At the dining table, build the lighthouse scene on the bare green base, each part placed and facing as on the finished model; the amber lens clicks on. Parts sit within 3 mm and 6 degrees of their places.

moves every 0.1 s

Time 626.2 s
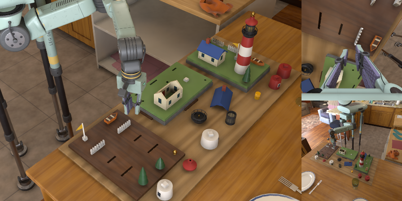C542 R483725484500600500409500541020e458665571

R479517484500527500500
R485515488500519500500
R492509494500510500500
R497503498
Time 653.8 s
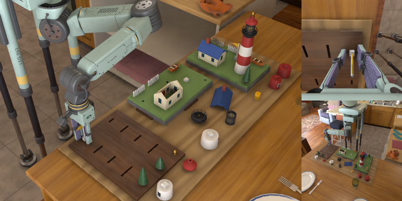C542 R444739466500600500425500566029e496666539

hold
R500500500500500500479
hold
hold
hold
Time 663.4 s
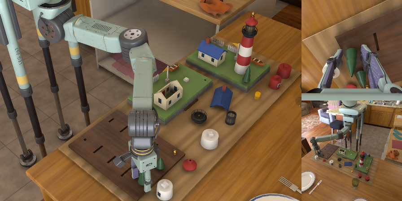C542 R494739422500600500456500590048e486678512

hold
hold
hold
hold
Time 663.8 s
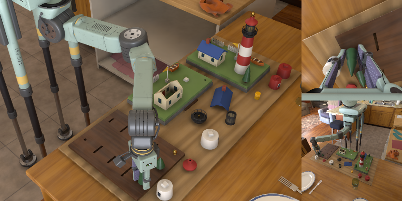C542 R494738422500600500456500590030e486678512

hold
hold
hold
R500492500
R501484501
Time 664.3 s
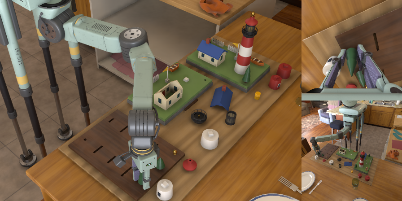C542 R494738422500600500456500590029e486678512

R505474509
R510470519
R517469534
R522473545
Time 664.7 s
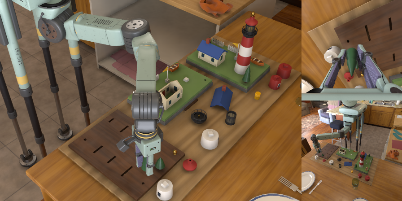C542 R498726429500600500456501590029e490671519

R527481553
R528489557
R529495558
R528497557
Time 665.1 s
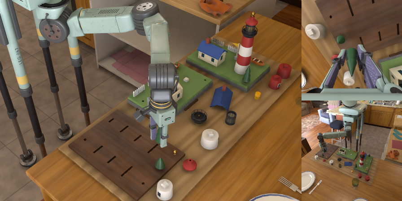C542 R509721451500600499456501590029e497668541

R529498558
R529499558
R528499557
R529499558
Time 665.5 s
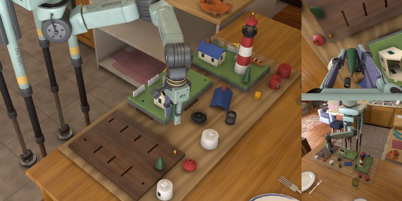C542 R519720472500600499456501590029e500667563

R528498556
R529498558
R528498556
R528499557
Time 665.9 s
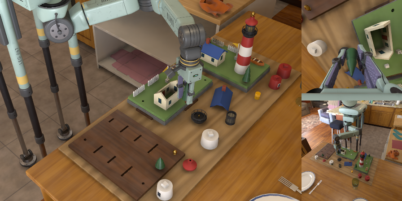C542 R532719498500600499456501590029e498668581

R528499556
R529499557
R528500556
R528505557
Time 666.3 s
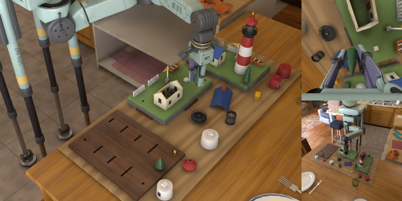C542 R544719521500600499456500590029e493669596

R526514552
R523522545
R516525531
R508523518
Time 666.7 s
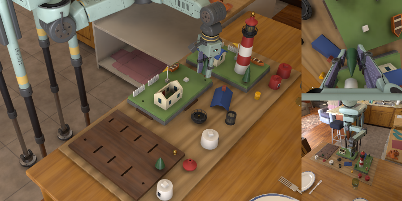C542 R553726540500600499456500590029e490674604

R503515508
R501505502
hold
hold
hold
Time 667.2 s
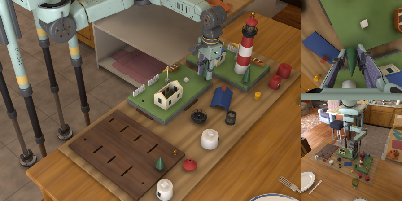C542 R554730542500600500456500590029e490676605

hold
R500501500
R500503500500500499500
R500505500
R500505500
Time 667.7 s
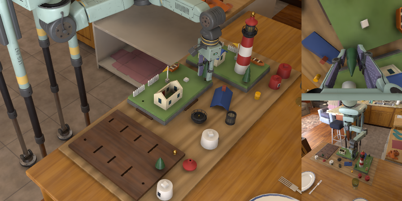C542 R554731542501600500456500590029e490676606

R500505500
R500505500
R500506500
R500505500
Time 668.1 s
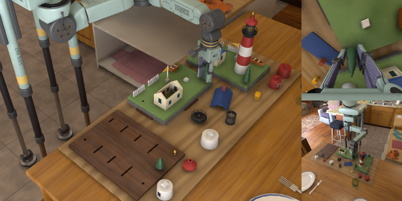C542 R554734542501600500456500590029e490677606

R500503500
R500501500
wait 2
R500500500500500500512
hold
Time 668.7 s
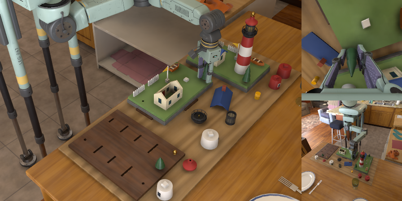C542 R554734542501600500456501590030e490677606

hold
R500500500
hold
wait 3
R500492500
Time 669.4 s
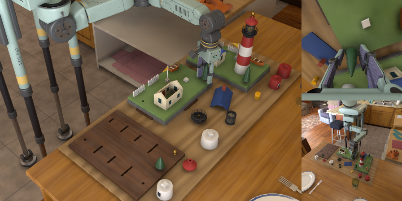C542 R554734542501600500456501590042e490677606

R500483500
R500475500
R500472500500501500500
R500465500500504500500
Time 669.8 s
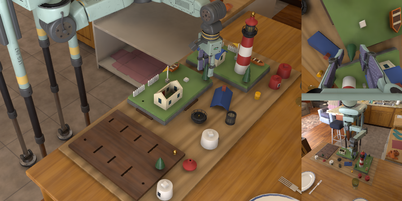C542 R554724542501600500456501590042e489673605

R499458497500507500500
R496450490500511500500
R491448479500516501503
R484461464500518501500
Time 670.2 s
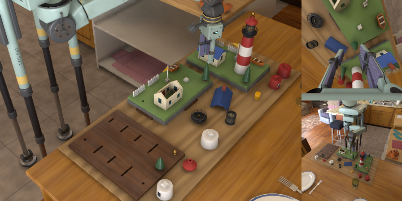C542 R552704536501600499473501596043e490664601

R478479450501518500500
R474498441501517500500
R473509439500516500500
R474515441500514500500
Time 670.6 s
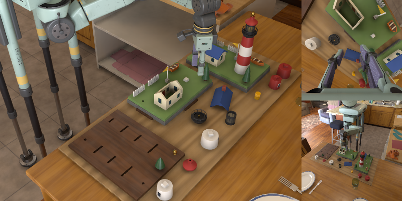C542 R541703513501600500496500600045e494662589

R474516441500514500500
R474515441500514500500
R474515442499514501500
R473515440499514501500
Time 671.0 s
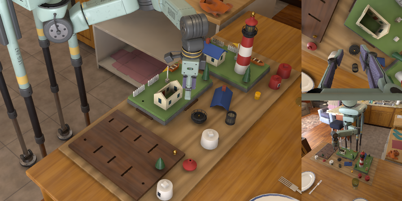C542 R531709489500600500516500599045e498664573

R475515442499513500500
R474515440500514500500
R474514441500514500503
R474515440500514500500
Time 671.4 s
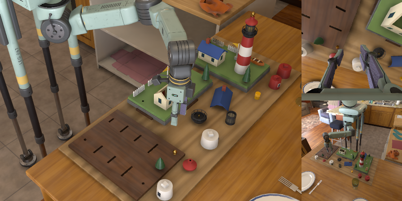C542 R521714467500600501533500594045e499667553

R475515442499513500500
R474516442499514500500
R476515447499513499500
R482514459499510499500
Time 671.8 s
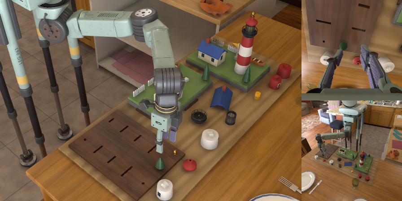C542 R510721442500600500552500585048e495671532

R488513472499506500500
R496508487
R499502496
hold
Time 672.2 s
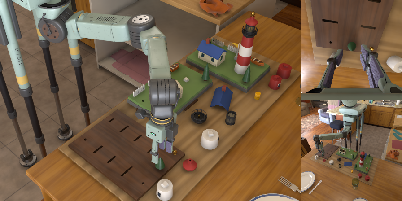C542 R508724437500600500555500583048e493673525

hold
R500508500
R500517501
R500526501
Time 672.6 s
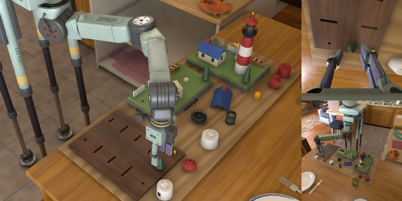C542 R508729437500600500555500583048e493674526

R501528500
R500525500
R500521500
R500511500
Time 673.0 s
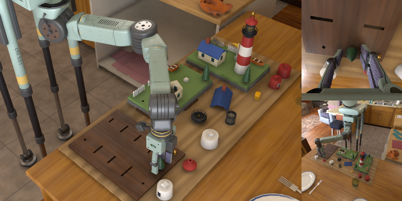C542 R508737437500600500555500583048e494679526

hold
R500500500
R500500500500500500478
hold
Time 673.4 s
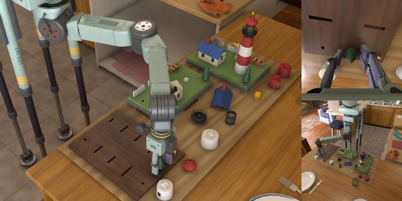C542 R508739437500600500555500583044e494680526

hold
hold
hold
hold
hold
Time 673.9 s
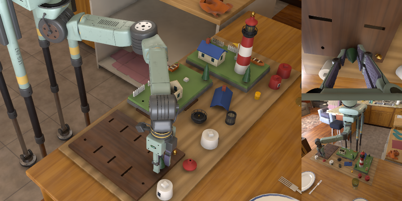C542 R508739437500600500555500583029e494680526

hold
R500492500
R500484502
R497479513
R494478528
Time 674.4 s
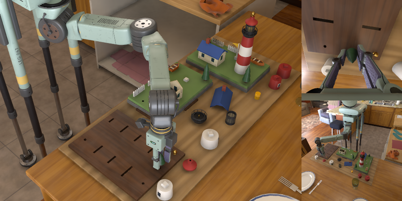C542 R507734438500600500555500583029e495677528

R492477544
R490477554
R488479559
R487481561
